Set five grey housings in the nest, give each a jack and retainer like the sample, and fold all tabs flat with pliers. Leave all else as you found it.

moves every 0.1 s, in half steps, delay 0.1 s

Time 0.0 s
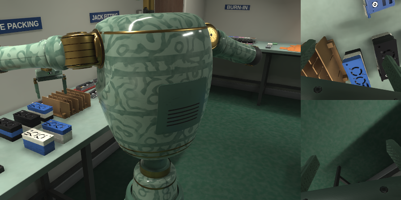C523 R566622587500600500413500450110e615564535 L382612530500600500413500450110e370551459

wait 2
L500502503501500502500
L496504508504500502500
L492506513508498504500
L490510517512498506500
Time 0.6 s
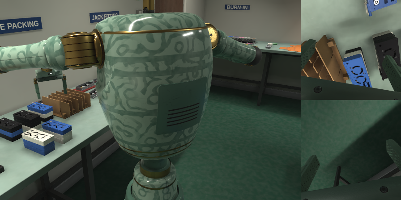C523 R566622587500600500413500450110e615564535 L382613532499600502413500450110e370551459

L489512523516498508500
L486512528519498509500e500504497
L482512536523500511500e500504497
L481512541525502514500e500508497
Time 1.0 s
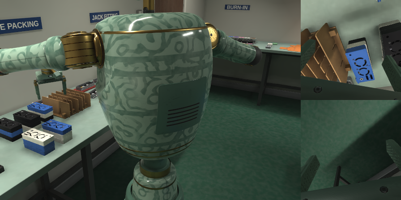C523 R566622587500600500413500450110e615564535 L379615537493599514414502449110e370553458

L482512546528504514500e501514494
L483508550532506516500e502516496
L483502555535510517500e501516492
L487498557538514517500e501516492
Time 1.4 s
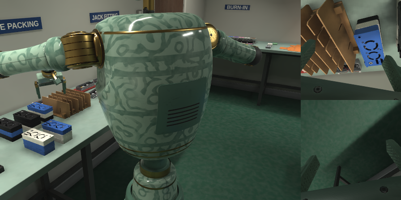C523 R566622587500600500413500450110e615564535 L375617548484592536412503452110e370556458

L491492559541518519500e503518490
L502488560543524521500e503520488
L513482558544530522500e503520490
L525474554543536525500e503520488
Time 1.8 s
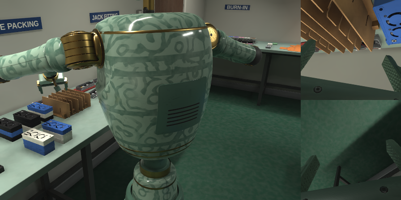C523 R566622587500600500413500450110e615564535 L375616561481575564405503468110e371559456

L529454549543544531500e501514484
L522426543544552542500e497504480
L518402531546558555500e494494475
L522390516546560565500e492486469
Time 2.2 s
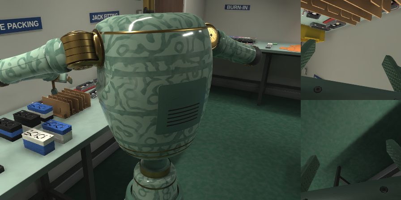C523 R566622587500600500413500450110e615564535 L380604571492546588402483500110e371562453

L534396499543564575500
L545412484538564579500
L552432469534564582500
L555456454526566583500
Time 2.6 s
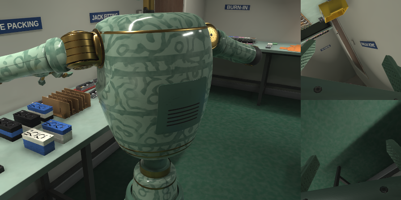C523 R566622587500600500413500450110e615564535 L388584570519519596433431527110e369558447

L554480442522566583500e496488471
L544504432516564582500e498494467
L530526423510562580500e498488467
L515540416504560579500e497484470
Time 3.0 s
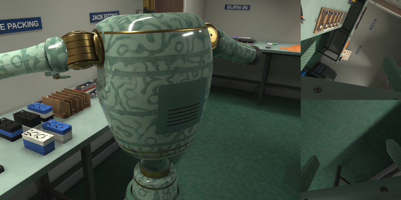C523 R566622587500600500413500450110e615564535 L398582556549527583500405530110e368555440

L499552411498558578500e499484471
L482558409492554573500e500486473
L465556409487550567500e500484473
L452554409482546563500e501488474
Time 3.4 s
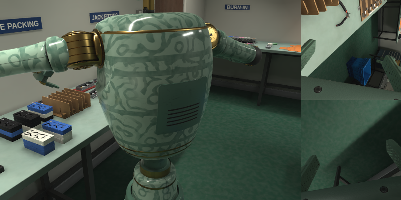C523 R566622587500600500413500450110e615564535 L396593537556558560561423518110e368552433

L440548410480540560500e502490476
L432542411476536555500e502488476
L430532415476530548500e502488479
L430522420475526543500e501488482
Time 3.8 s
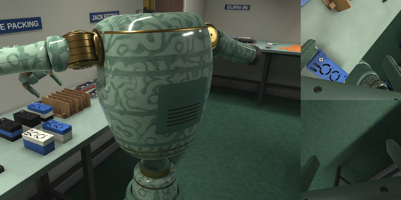C523 R566622587500600500413500450110e615564535 L382603519539585536590457505110e368549428

L432512426474520539500e502492483
L436506430473516535500
L444502437476512528500
L452498446481510524500
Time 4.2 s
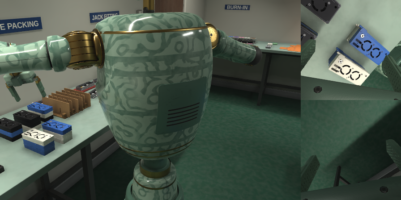C523 R566622587500600500413500450110e615564535 L368606503517597516599483496110e369547423

L457494452483508520500
L466492461485506516500
L473494470487502512500
L482496479490502510500
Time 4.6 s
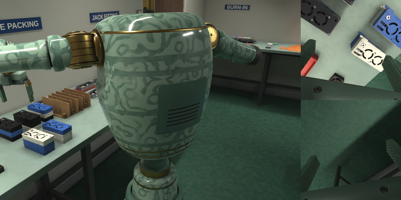C523 R566622587500600500413500450110e615564535 L360605494504600504600496492110e369545421

L489496486
L495498494
L498498497498500501500
hold
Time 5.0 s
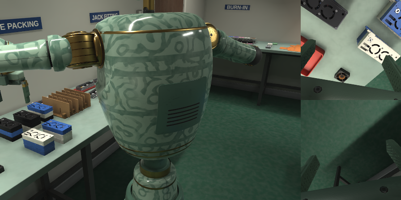C523 R566622587500600500413500450110e615564535 L357604492501600500600499492110e369544420

hold
hold
R502504499e504486505 L500506500e500516500
R502518499e507476512 L500520500e500532500
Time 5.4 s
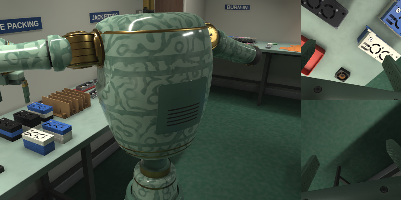C523 R566623587500600500413500450110e615564535 L357604492500600500600500492110e369544420

R499536498e506488515 L500538500e498544501
R497548500e501512512 L500548500e497552500
R497554500e499530508 L500554500e497554500
R498548501500500500500e498542504 L500548500e497548500
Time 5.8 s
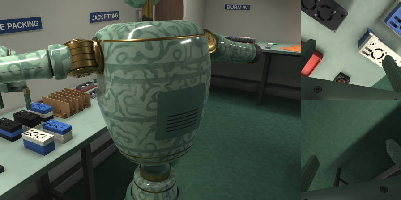C523 R566631587500600500413500450110e616562537 L357613492500600500600500492110e369553420

R500544500e499550498 L502542499e497546500
R500534500e499548496 L500532500e497542500
R502516499e501536494 L499516498e498530497
Re502514496 Le499514498
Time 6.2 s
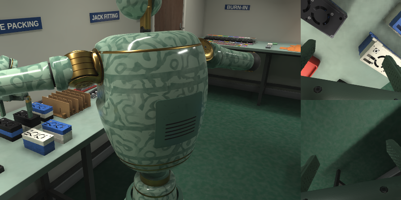C523 R566640587501600500413500450110e616572537 L357622492500600500600500492110e368563420

L502498499
hold
hold
hold
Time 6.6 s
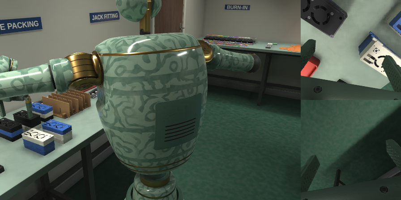C523 R566640587501600500413500450110e616574537 L357622492500600500600500492110e368565420

R500500500 B501499500
B503498499
B505496498
B508493496
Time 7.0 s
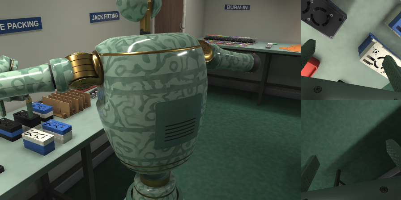C523 R566640588501600500413500450110e616573538 L357622493500600500600500492110e368565421

B511490495
B514488494
B517486493
B519484492
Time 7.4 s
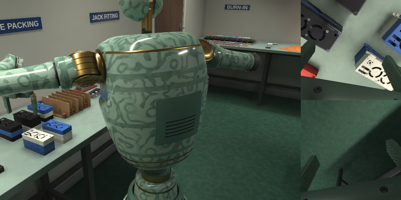C523 R570640594501600500412500452110e618573542 L359622502500600500600500490110e369565428

B521483491
B523481490
B525479490
B527477489
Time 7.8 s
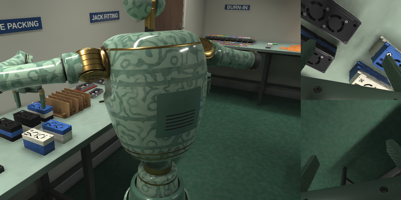C523 R576640604501600500411500454110e623573550 L363622518500600500599500487110e370565444

B528476488
B530475487
B531473487
B532472486
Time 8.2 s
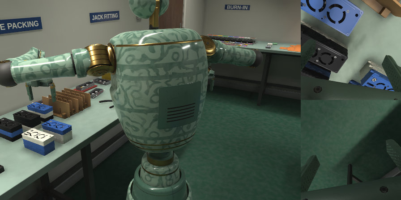C523 R584640617501600500410500457110e629573562 L368622539500600500599500484110e372565464

B533472486
B533473486
B533472486
B533471486
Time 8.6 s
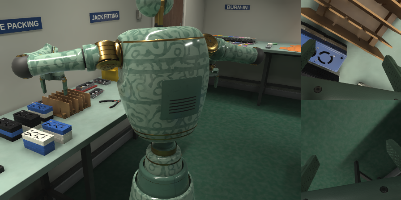C523 R594640632501600499408500461110e636573575 L375622563500600500598500479110e376565488

B533472486
B533472486
B532473486
B531474487
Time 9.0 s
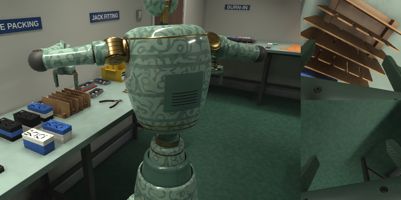C523 R605640647501600499406500465110e645573588 L383622587500600500597500475110e381565512

B530475487
B528476488
B527477489
B525478490
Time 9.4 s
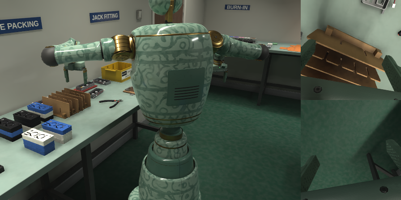C523 R615640659501600499405500469110e653573599 L391622608500600500596500472110e386565533

B523480490
B521482490
B519485492
B516487493
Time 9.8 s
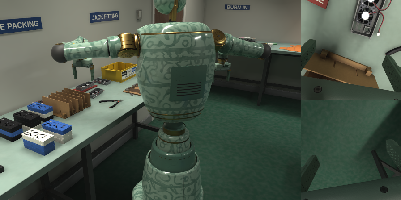C523 R623640669500600499404500472110e660573607 L398622624500600500595500469110e391565550

B513488494
B511490495
B509493497
B506495498
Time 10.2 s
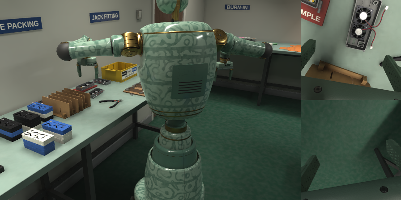C523 R628640674500600499404500473110e664573612 L402622633500600500594500467110e394565560

hold
hold
hold
hold
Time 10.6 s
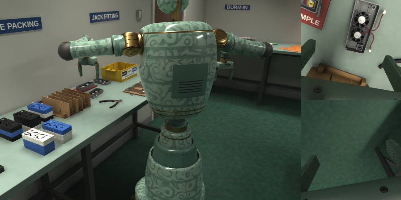C523 R629640674500600499404500473110e665573614 L403622634500600500594500467110e395565562

hold
hold
hold
L498510504500500500485
L497522510500500500460
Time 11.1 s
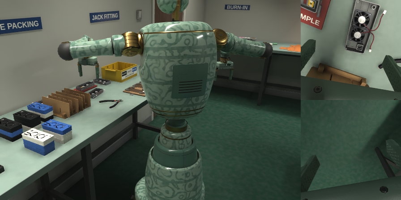C523 R629640675501600499404500473110e665573614 L403622634500600500594500467110e395565562

L495538516500500500465
L493546520500500500480
L495542516
L497528512501500502500
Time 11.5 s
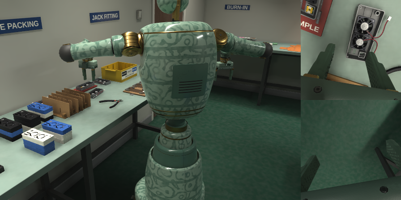C523 R629640675501600499404500473110e665573614 L402629638500600499594499467050e396569566

L499514506
hold
hold
hold
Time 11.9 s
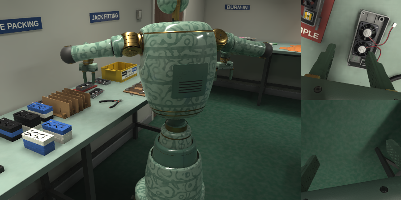C523 R629640675501600499404500473110e665573614 L401633639500600500594500467050e396571567

hold
hold
L500498500
hold
L500498500
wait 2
L500510497500500500490
L504526495500502500472
L506544495
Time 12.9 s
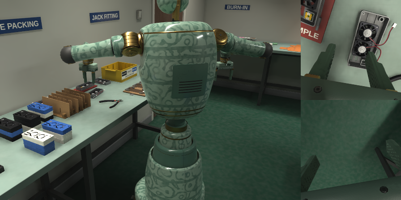C523 R629640675501600499404500473110e665573614 L401634639500600500594500467049e396571567

L506554495500500500497
L504552495
L502542496
L502528499
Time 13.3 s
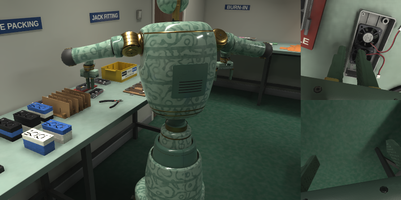C523 R629640675501600499404500473110e665573614 L402644639500600500594500467018e397574568

L500518500
hold
hold
hold
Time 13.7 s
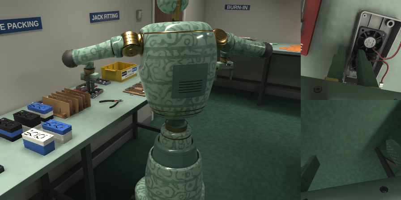C523 R629640675501600499404500473110e665573614 L403649638500600500594500467018e397576568

L500498500500502500482
hold
hold
hold
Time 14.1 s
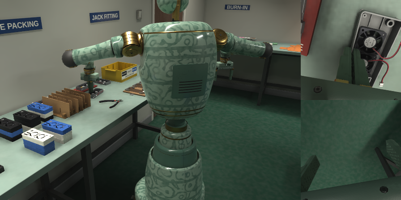C523 R629640675501600499404500473110e665573614 L403649638500600500594500466002e397576568

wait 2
L500492500
L502480499500498500500
L510466503500496500500
L522458509500492500500
L545458521500480500500
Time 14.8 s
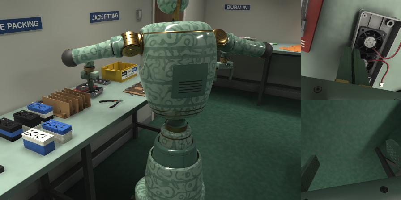C523 R629640675501600499404500473110e665573614 L403645639500600500595500467002e397575568

L572460534502468499500
L591466542500460500500
L603470548500456500500
L607478550500454500500
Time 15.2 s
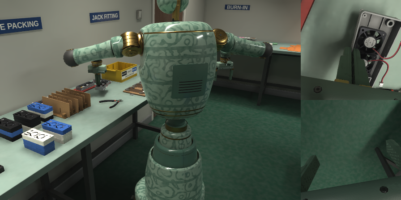C523 R629640675501600499404500473110e665573614 L417636645500600500599500488002e398577575

L606486549499454498500
L609490549500452497500e534524587
L606490549502452499500e536506588
L609488549502454499500e541494592
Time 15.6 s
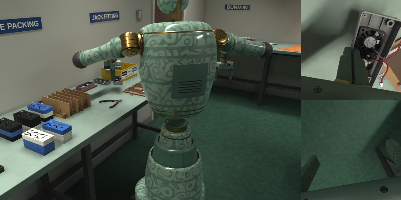C523 R629640675501600499404500473110e665573614 L440633656500600500597500523002e404584593

L609488549499454498500e548488591
L606492549499454498500e556486588
L607494550502452499500e563486585
L609500549502452499500e570490580
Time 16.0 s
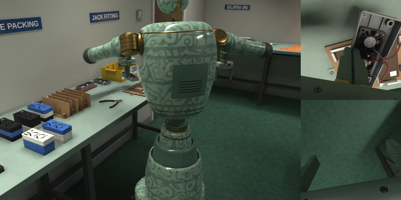C523 R629640675501600499404500473110e665573614 L463631666499600499584501554002e415581613

L605504547500454497500e576496573
L599512543500456497500e578500562
L586516538502462499500e571502549
L558518524502474499500e551504532
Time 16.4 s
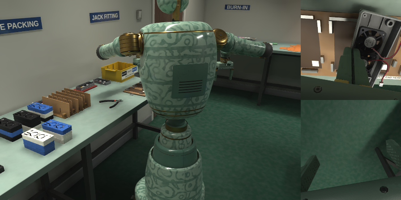C523 R629640675501600499404500473110e665573614 L486632676500600499561501580002e431580628

L531516515502486499500e528504514
hold
hold
L499500498
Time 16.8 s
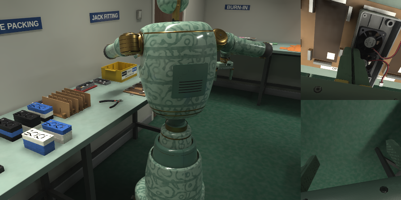C523 R629640675501600499404500473110e665573614 L494635680500600500550500587002e439580633

hold
hold
hold
L504504502
L506512505
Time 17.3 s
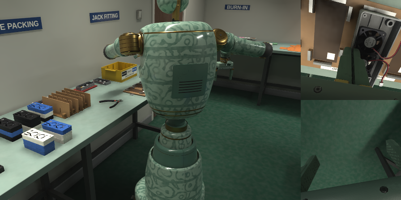C523 R629640675501600499404500473110e665573614 L494635680500600500550500587002e438581633

L507524510
L508532511
L508532511
L508528507500500500500
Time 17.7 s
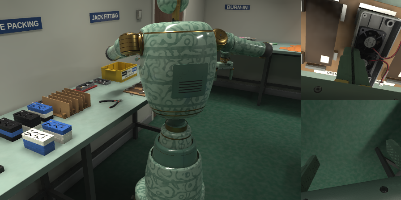C523 R629640675501600499404500473110e665573614 L496641682500600500550500587002e441583633

L504524502
L501516502e504502502
L500510500e500494503
L500506500e500492503
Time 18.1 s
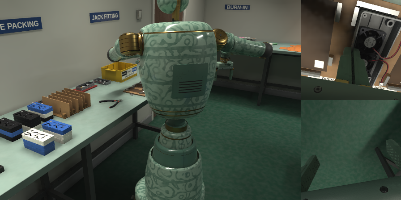C523 R629640675501600499404500473110e665573614 L497646683500600500550500587002e444585634

hold
hold
hold
L500500497500500500512
hold
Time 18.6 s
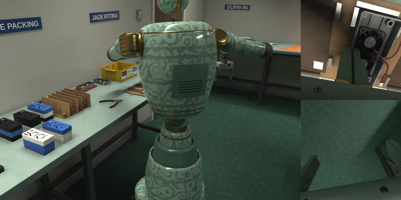C523 R629640675501600499404500473110e665573614 L497646683500600500550500587002e444584634

hold
hold
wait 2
L500490500
L497478500500498500500
